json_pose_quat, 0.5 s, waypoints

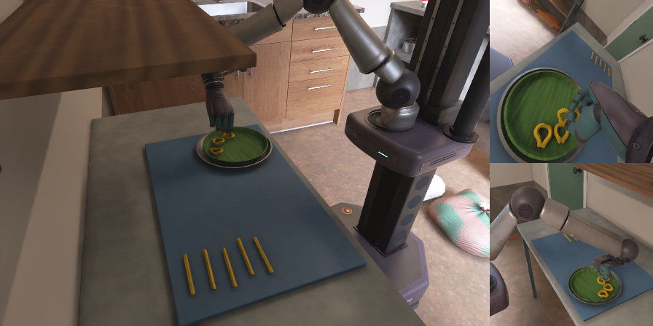R 510 -216 70, 0 0 -100, 12 99 0, 0, tips 17 36 106, 19 50 107, 7 44 69, -10 41 62, -21 40 56. Base. Camera 842 590 586, -36 -73 -59, -90 44 -1
{"arm": {"position": [0.510, -0.216, 0.070], "rotation": [0.001, 0.060, 0.998, -0.001], "gripper": 0.000, "thumb": [0.017, 0.036, 0.106], "index": [0.019, 0.050, 0.107], "middle": [0.007, 0.044, 0.069], "ring": [-0.010, 0.041, 0.062], "little": [-0.021, 0.040, 0.056]}, "base": [0.000, 0.000, 0.000]}

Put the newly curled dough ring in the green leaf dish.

{"arm": {"position": [0.513, -0.198, 0.034], "thumb": [0.018, 0.038, 0.105], "index": [0.019, 0.048, 0.106], "middle": [0.006, 0.043, 0.069]}}
